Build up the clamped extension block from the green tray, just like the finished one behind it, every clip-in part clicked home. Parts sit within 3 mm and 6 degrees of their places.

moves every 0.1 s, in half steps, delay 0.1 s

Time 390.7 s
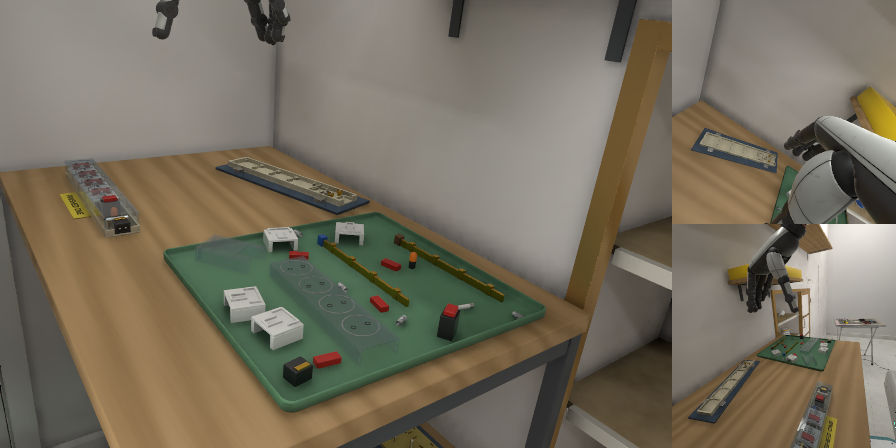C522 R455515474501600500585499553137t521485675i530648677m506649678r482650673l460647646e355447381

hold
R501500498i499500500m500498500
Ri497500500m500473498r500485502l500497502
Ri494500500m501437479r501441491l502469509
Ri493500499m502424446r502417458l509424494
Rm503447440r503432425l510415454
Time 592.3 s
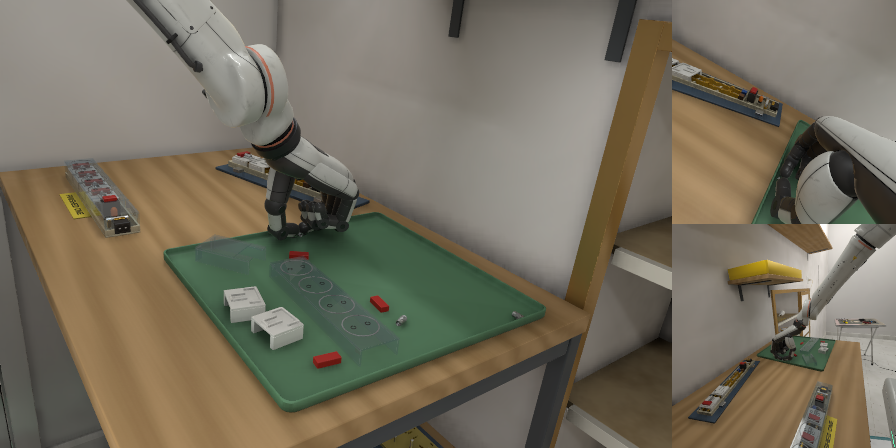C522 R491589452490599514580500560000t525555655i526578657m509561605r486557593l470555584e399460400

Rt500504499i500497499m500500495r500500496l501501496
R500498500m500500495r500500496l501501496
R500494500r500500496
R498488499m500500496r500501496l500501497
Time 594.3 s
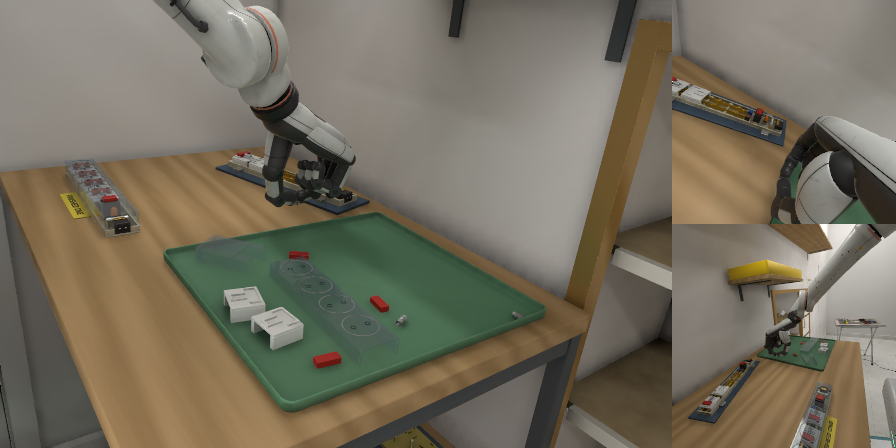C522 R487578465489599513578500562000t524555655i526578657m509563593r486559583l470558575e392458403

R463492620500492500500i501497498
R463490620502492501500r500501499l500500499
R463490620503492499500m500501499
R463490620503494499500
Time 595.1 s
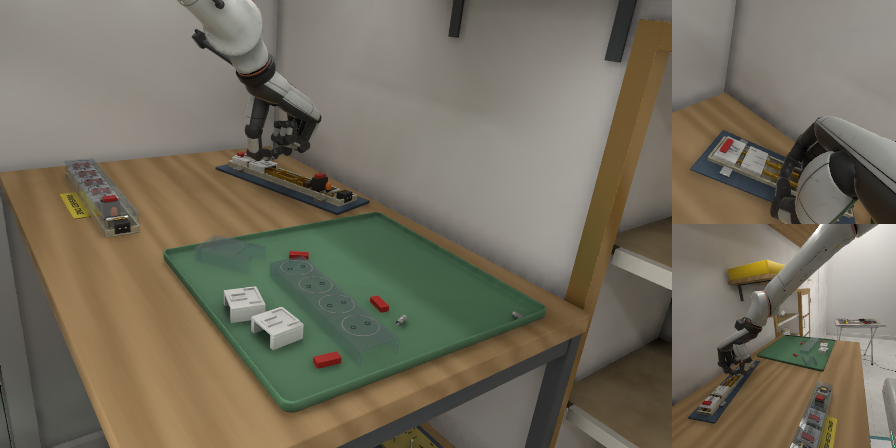C522 R472576516488599512571500570000t525555655i527578656m509564592r486560582l469558574e396463421

R485506542504498500500
R492506521
hold
Rt501502499i500498499m500499501
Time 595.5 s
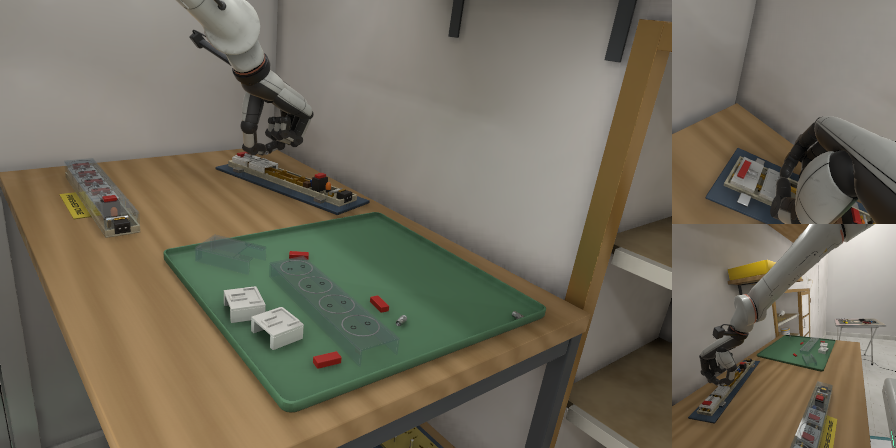C522 R470577525488599512570500571000t525555655i527578656m509564592r486560582l469558574e397465424

Rm500499502r500499501l501500502
R499500497m500499503r500499502
Rt500502499m500500503r500499503l501499502
R499502497l501499502
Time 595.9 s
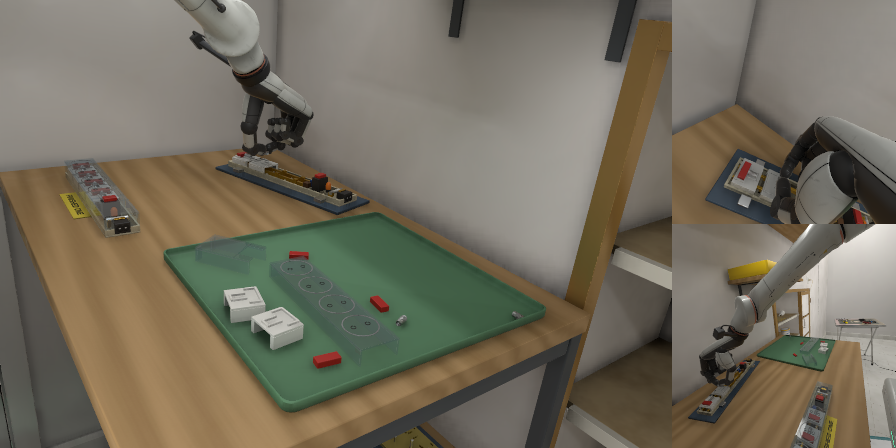C522 R470578525488598513570499571000t525555655i526578656m509562594r486559584l470558576e397465424

R500506496
R500508496500498500500
R499508497
R499508497
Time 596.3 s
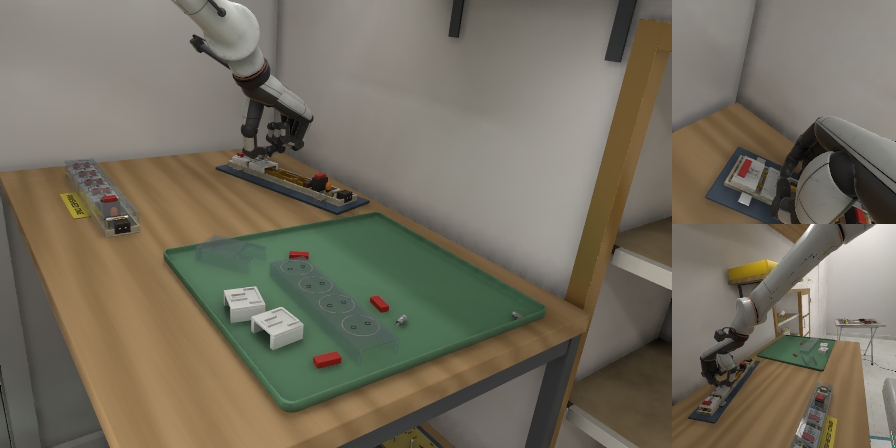C522 R470579525488598513570499572000t525555655i526578656m509563595r486559585l470557578e398466424

R499508497
R501504498
hold
R499498497
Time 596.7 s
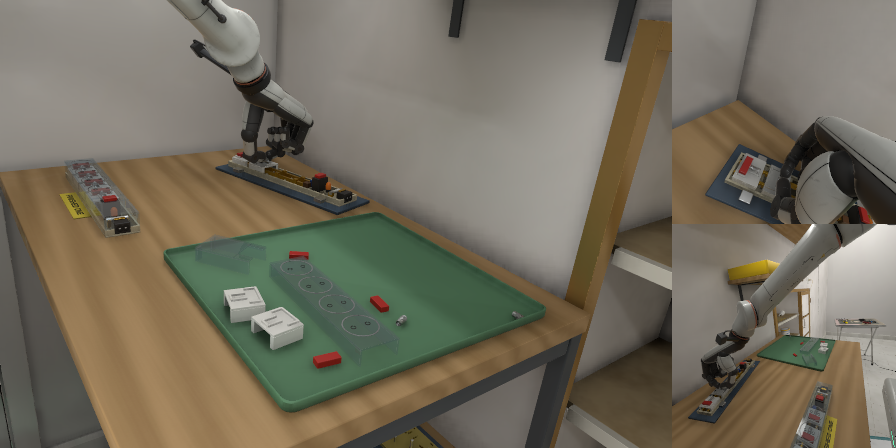C522 R470581525488598513570499572000t525555655i526578656m509563595r486559585l470557578e398466425

hold
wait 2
Rt500501500i500499500
Rt500499500i500499500
Ri500501500
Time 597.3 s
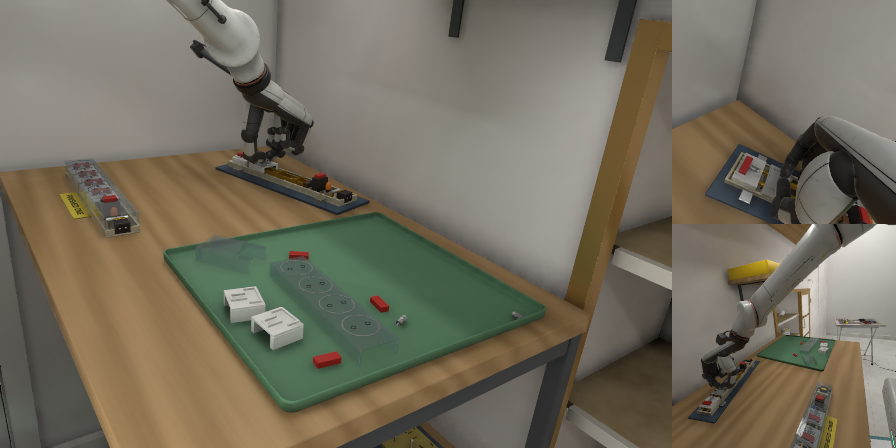C522 R470581525488598513570499572000t525555655i526578657m509563595r486559585l470557578e398466425

Rt500498500i500502500
Ri500503500m500500501r500500501l500500501
Rm500500503r500500503l500499502
Rt500499500m500501505
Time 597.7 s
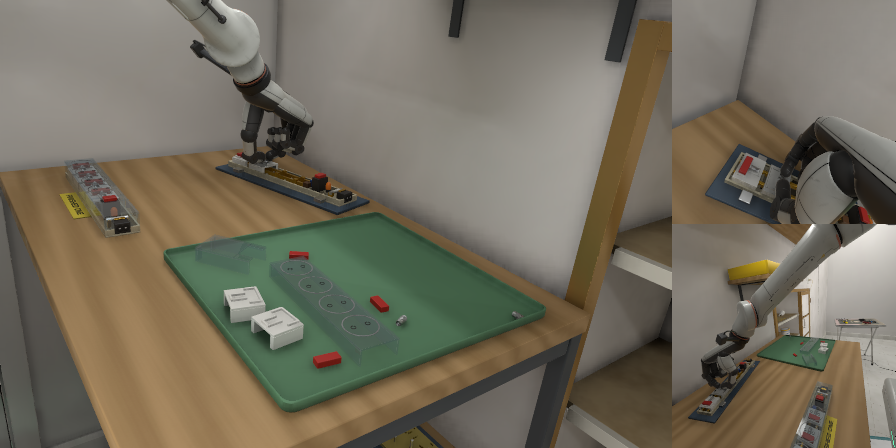C522 R470581525488598513570499572000t525553655i526580657m509563597r486559587l469556579e398466425

Rr500500503l500500502
R498496499m499500503r500500503l500500502
R499492497m499500503l501500502
R499484497i499500500r500500503l501500502
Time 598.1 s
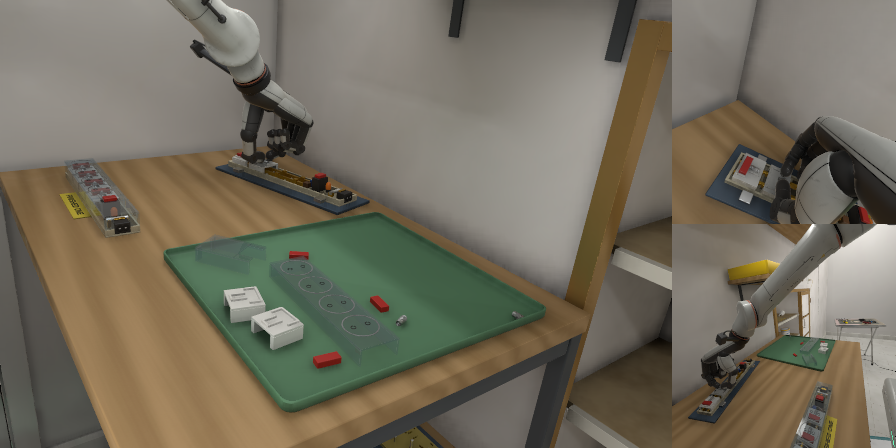C522 R470581525488598513570499572000t524552655i526581657m509563602r486559590l469556581e398466425

R501478498m500500503r500499502l501500503
R500474500r500499502
R499474497m500499502
R499480497r500499501
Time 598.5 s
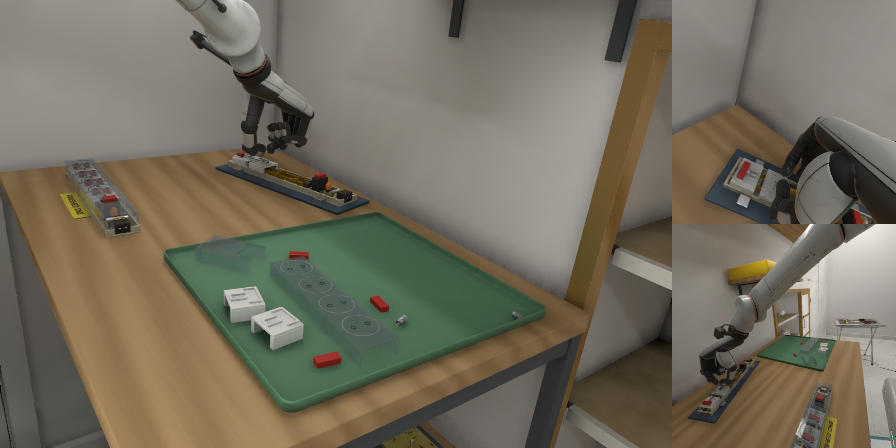C522 R470576525488598513570499572000t524552655i526581657m509563604r486558593l470556584e397465424

R499488497
Rm500500501
hold
Ri501500500m499500501
R502498492t500494500i500505500
R506498482500496500500t500489500i499511499
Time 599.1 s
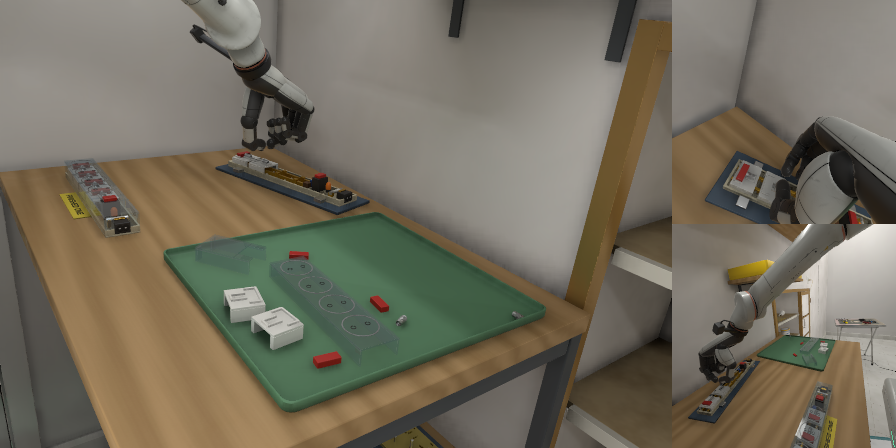C522 R470575524488598513570499572000t524552655i526582657m508562605r486557594l470556584e396464423

R515498462501490498500t500490500i499510500
R527498437499482497500
R539498414498476499500
R545498399498472499500i499500500m501500500
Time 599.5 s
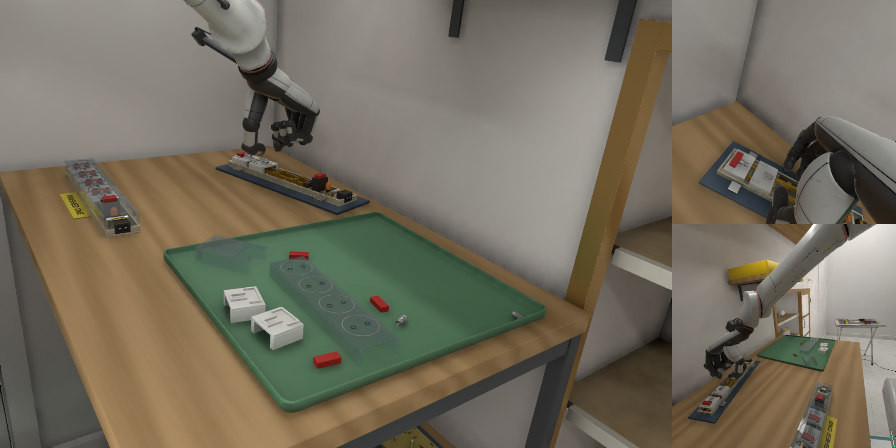C522 R474575515488599511562499578015t524541655i525592657m508562606r486557594l470556584e398463418

R549498392498468496500
R551498384498466496500
R552500382497466498500
R552502380497468498500
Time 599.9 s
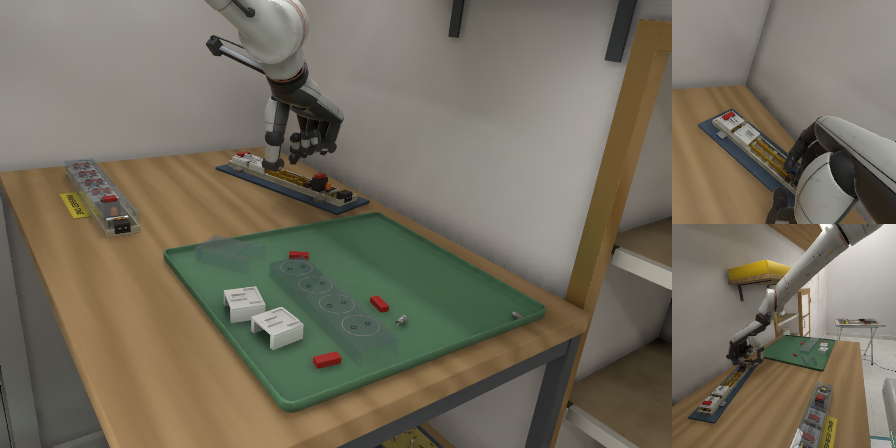C522 R485575491490599507542498591015t524541655i524592657m509562606r486557594l470556584e404464411

R553502378498466496500
R552500380498466496500
R552500380497466498500
R553502378497466498500
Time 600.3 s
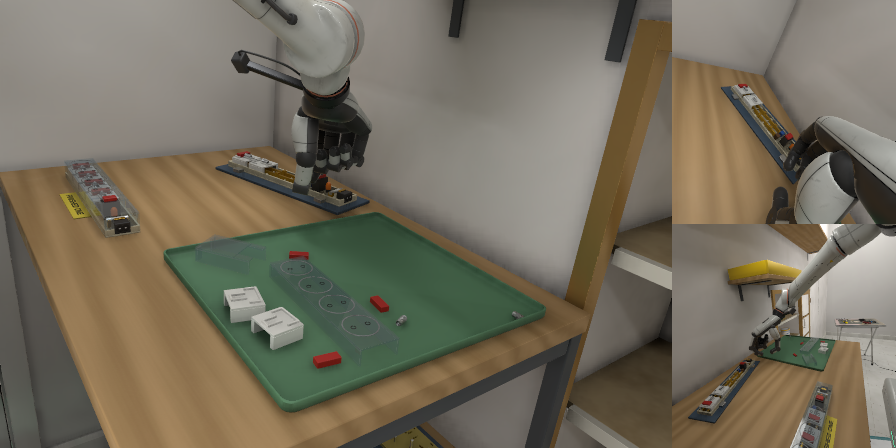C522 R497575465493600503518498598015t524541655i524592657m509562606r486557594l470556584e413468404

R553502378498466496500
R553502378498466496500
R551502381497466498500
R552504380497466498500
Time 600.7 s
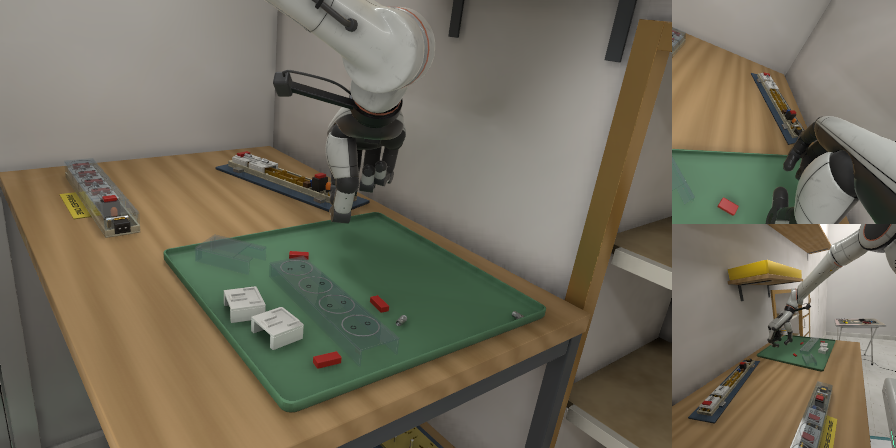C522 R508575439496600502492498600015t524541655i524592657m509562606r486557594l470556584e425476396

R551504381498468496500
R549506385498468496500
R541512397498472499500
R533520420498478499500
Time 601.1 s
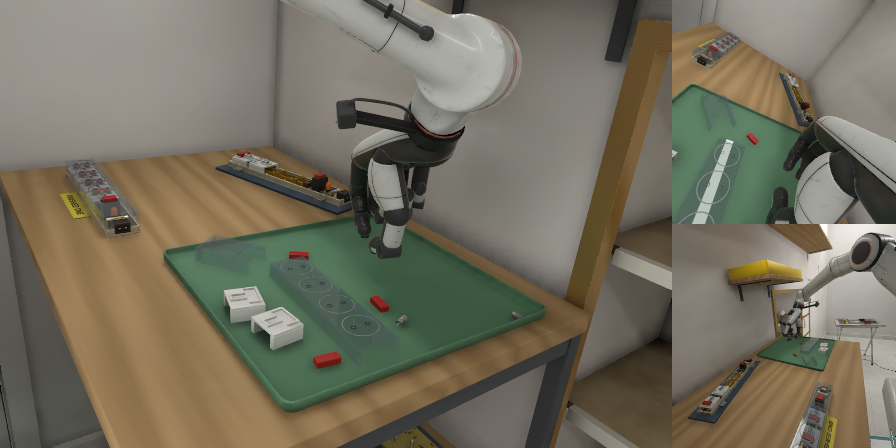C522 R518576418500600501470499595015t524541655i524592657m509562606r486557594l470556584e434485390

R521522445497484498500
R509520473496492500500
R502514489
R499506497
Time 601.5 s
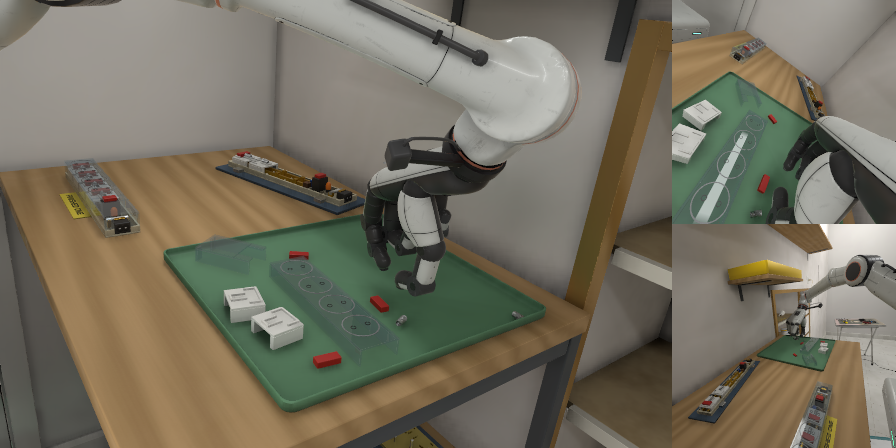C522 R524580405500600502459499591015t524541655i524592657m509562606r486557594l470556584e442495385

hold
hold
hold
hold
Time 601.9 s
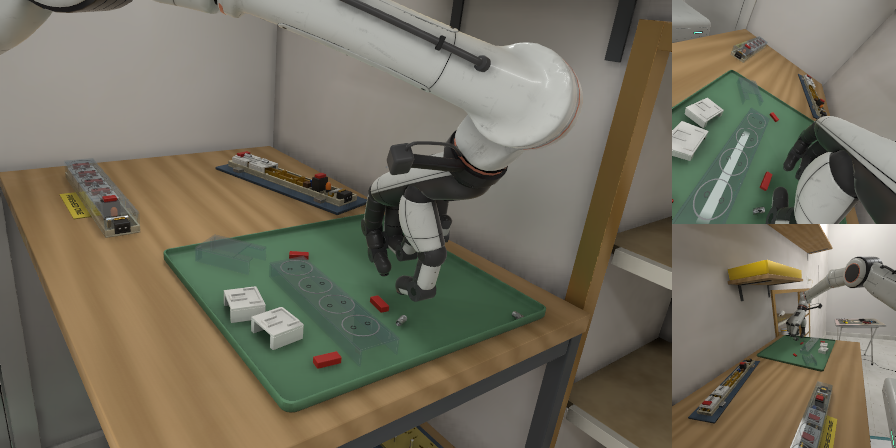C522 R524581405500600500459500591015t524541655i524592657m509562606r486557594l470556584e442495385

hold
R497498501
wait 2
R488506497
R479514492
R477516491
R485514494
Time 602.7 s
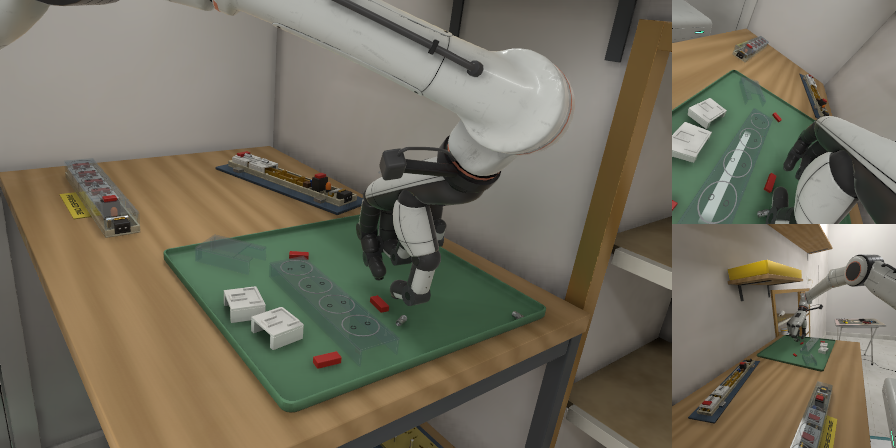C522 R521583404500600500459500591015t524541655i524592657m509562606r486557594l470556584e440493385

R491516499
R496516500
R497512501
R498506499
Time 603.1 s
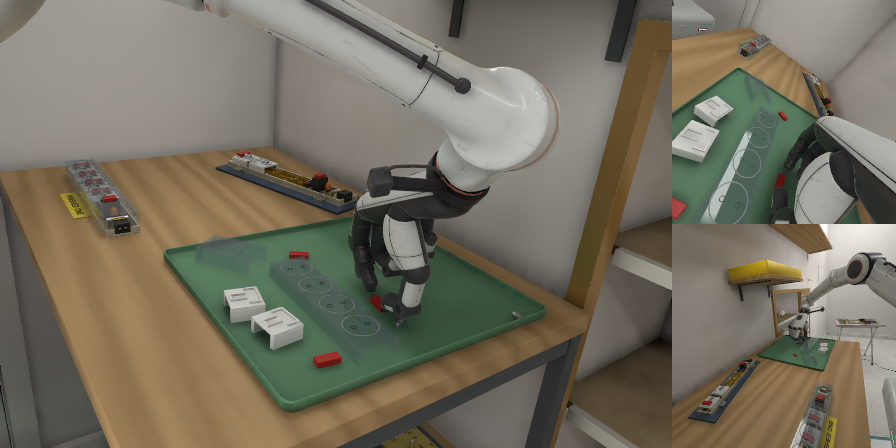C522 R520587403500600500459500591015t524541655i524592657m509562606r486557594l470556584e441493385

R497502501
hold
hold
hold
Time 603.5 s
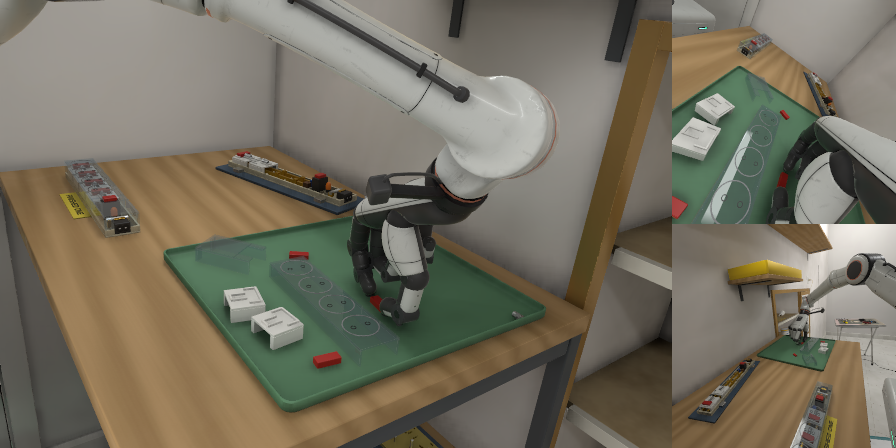C522 R520588403500600500459500591015t524541655i524592657m509562606r486557594l470556584e441493385

Rt500505500i501495500
hold
Ri500495500
Rt500499500i500498500
Rt500500499i500498499m500500499
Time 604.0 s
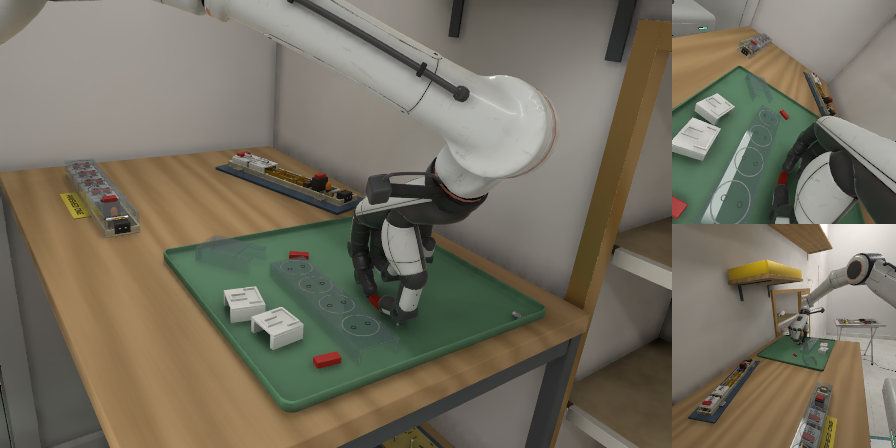C522 R520588403500600500459500591009t524545655i525588657m509562606r486557594l470556584e441493385

Rt500502498i500496498m500500496r500501497l500500497
Rm500499495r500500496l500500496
Rt501504498i501495498m500500495r500500496
R498496499t501505498m500500495r500500496l501501496
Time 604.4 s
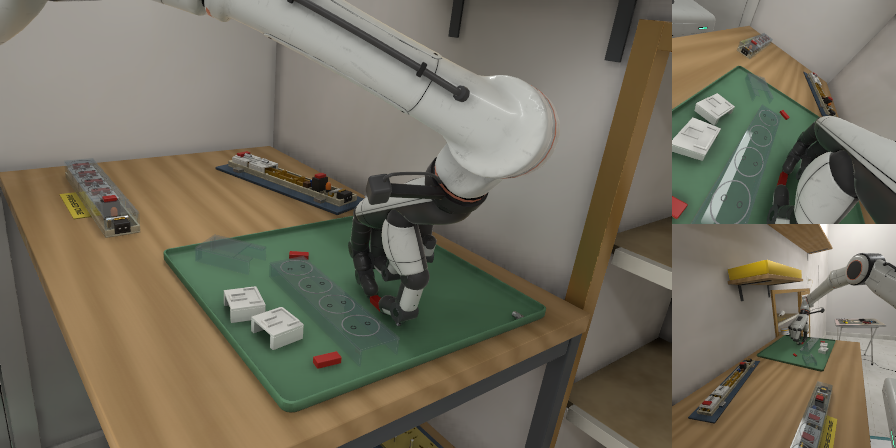C522 R520588403500600500459500591009t524544654i525587657m509561601r486557590l470556581e441493385

R498492499t500506498i501494498m500500495r500500496
R498486499m500500496r499501496l501501497
R499480502m500500496r499501496l500501497
R499476502m500500496r500501496l500501497
